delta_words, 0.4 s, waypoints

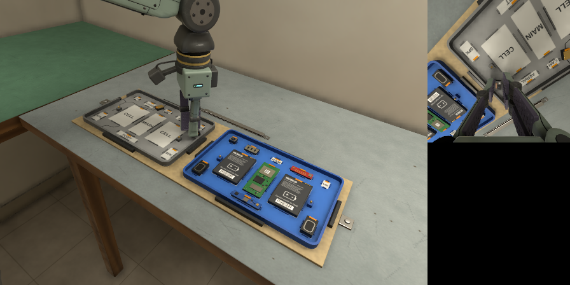R -25 353 501, 0 100 0, -28 0 96, 16. Camera 381, 4 62 78, 100 -7 0

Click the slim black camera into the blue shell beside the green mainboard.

R down 4 cw 1
